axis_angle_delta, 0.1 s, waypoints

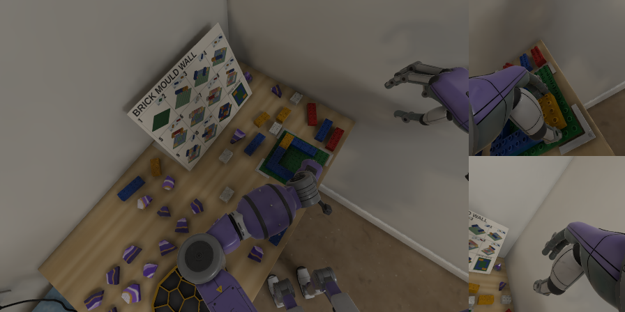R 539 -137 398, 56 10 -82, 80 15 57, 48, tips 15 15 124, 24 78 125, 6 78 125, -10 40 66. L 494 -35 27, 0 0 -100, -66 75 0, 62, tips 15 -8 125, 24 -84 125, 6 -84 125, -10 -43 56. Base. Camera 370 237 769, 35 -7 -94, -26 -97 -2

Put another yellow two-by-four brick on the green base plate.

right position: 0.1 0.1 0.0; rotation: 0.60 0.80 0.05 0.2; gripper: 4.8; thumb: -0.1 0.0 0.0; index: 0.0 -0.1 0.0; middle: 0.0 0.0 0.0; ring: 0.0 0.0 0.0
left position: -0.6 0.6 2.4; rotation: 0.49 0.81 0.32 0.4; gripper: 7.1; thumb: 0.0 0.7 -0.1; index: 0.0 -0.5 0.0; middle: 0.0 -0.5 0.0; ring: 0.0 0.1 0.2
base: 0.0 0.0 0.0
